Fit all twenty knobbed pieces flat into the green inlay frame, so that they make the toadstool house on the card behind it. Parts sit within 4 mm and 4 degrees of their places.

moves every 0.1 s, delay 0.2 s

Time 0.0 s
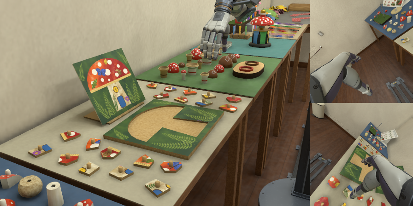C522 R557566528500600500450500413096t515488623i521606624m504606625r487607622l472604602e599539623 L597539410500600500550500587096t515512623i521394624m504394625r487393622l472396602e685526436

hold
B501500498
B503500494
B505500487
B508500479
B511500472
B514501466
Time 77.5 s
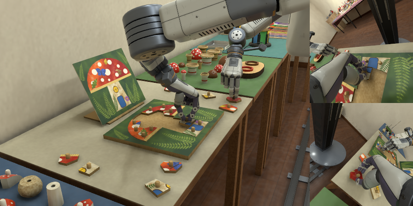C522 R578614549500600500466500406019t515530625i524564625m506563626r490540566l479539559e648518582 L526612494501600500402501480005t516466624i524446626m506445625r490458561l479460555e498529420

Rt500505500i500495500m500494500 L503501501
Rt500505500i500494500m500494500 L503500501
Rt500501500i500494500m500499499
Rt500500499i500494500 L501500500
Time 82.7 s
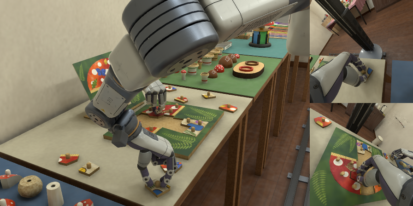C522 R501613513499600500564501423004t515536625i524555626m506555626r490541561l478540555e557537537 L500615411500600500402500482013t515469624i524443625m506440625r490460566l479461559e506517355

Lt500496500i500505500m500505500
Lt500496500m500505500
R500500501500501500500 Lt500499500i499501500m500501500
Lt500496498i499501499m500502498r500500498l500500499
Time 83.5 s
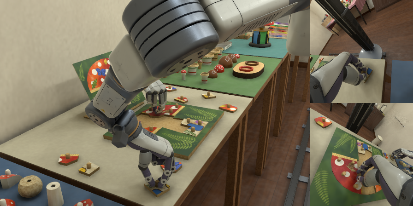C522 R501613514499600500563501423004t515536625i524555625m506555626r490541561l478540555e557537538 L500615411500600500402500482004t515466624i524447625m506445625r490460563l479460557e506517355

Lr500499498
hold
Rt499503499m500498499 L500497500
Rt500501500i500500501m500499500 L500492500
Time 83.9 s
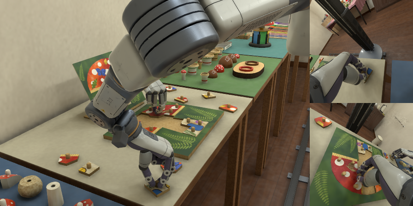C522 R501613514499600500563501423004t515536625i524555625m506555626r490541561l478540555e557537538 L500615411500600500402500482004t515466624i524448626m506445626r490459561l479459555e506517355

Rt500498500i500502500m500502500 L501485504501497500500
Rt500496500i500505500m500504500 L503480512501491500500
R500497501t500490499i500511500m500513499r500500501l500500501 L506478524502483499500
R500492501t500487500i500515500m500517499r500500502l500499502 L510481534502475498500e502493495
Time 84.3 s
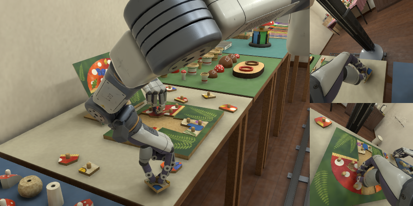C522 R501613514499600500563501423008t515534625i524557626m506557626r490541561l478540555e557537538 L501610413500600501403500477004t515465624i524448626m506445626r490459561l479459555e507515353

R504486501500501500500t500491500i500511500m500512500r500499503l501499503 L513486545503467498500e501495497
R513483502500504500500m500504500r500500502l501499503 L515491552503462498500
R525483506500507500500r500500502 L516495557503458497500
R539485509499511500500r500500502e540496552 L517499559503457496500
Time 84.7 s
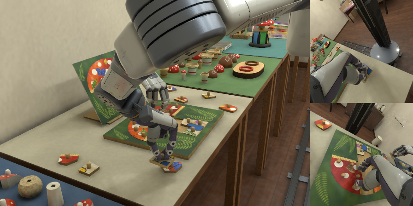C522 R502609514499600500563501422033t515523625i524570626m506572626r490540564l479539558e558536540 L505604427501600503417503445004t515465624i524448626m506445626r490459561l479459555e508513352

R541489509499512500500 L515500551503463497500e491499513
R533493507499510500500 L511500536503474498500e489494516
R524498504499507499500 L506500523503483498500e490492514
R519499502499506499500 L504501517502486498500e490491515
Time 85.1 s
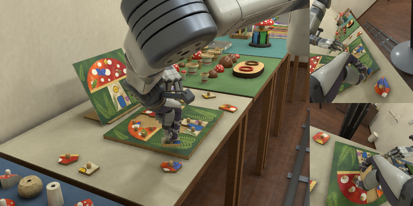C522 R518604518499600500550501413034t515522625i524571626m506571626r490540566l479539559e575534562 L512603450503600508460508409004t515465624i524448626m506445626r490459561l479459555e504513357

R519499503500505499500 L504501517501487499500e490492516
R519499504500505500500 L506500518501488499500e491495516
R521500505500506500500 L507499519501487498500e497508508
R525499506500507500500 L509500522501484497500e506529497
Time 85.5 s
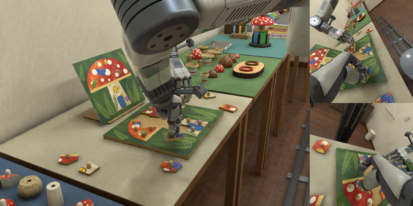C522 R524603518500600500544500410034t515522625i524571626m506571626r490540566l479539559e582534567 L513604456503599510476510404004t515465624i524448626m506445626r490459561l479459555e501511361

R530499506500509500500 L508500526501480497500e514548493
R533500506499510500500 L506500528501478497500
R535500507499510499500 L506500530501477497500
R546501510500513499500 L508502535501474497500
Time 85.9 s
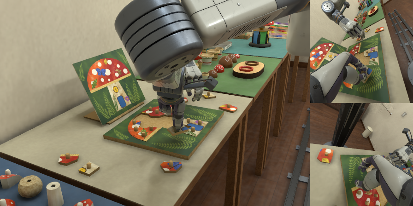C522 R537603521499600500532500405034t515522625i524571626m506571626r490540566l479539559e597533575 L517603467505599512503512401004t515465624i524448626m506445626r490459561l479459555e504526362

R556500512500516500500 L509503537502472496500
R558501512500516500500 L509505531502476496500
R550501510500514500500 L507507522501484498500
R535503507499510499500 L503509511500492499500
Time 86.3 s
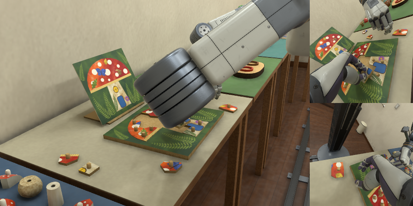C522 R558603526500600500512500401034t515522625i524571626m506571626r490540566l479539559e620529582 L520604481506599516538513408004t515465624i524448626m506445626r490459561l479459555e510545370

R523504504499507499500 L500510505500496500500
R511504502 L499509501
R505504501500502500500 L500507500
R501505501
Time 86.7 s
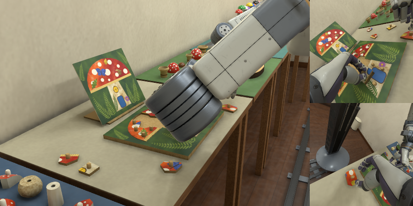C522 R568604527500600500501500400034t515522625i524571626m506571626r490540566l479539559e632525583 L521608484505599516545512412004t515465624i524448626m506445626r490459561l479459555e512551373

R500505500 L501502500
R500504500
hold
hold
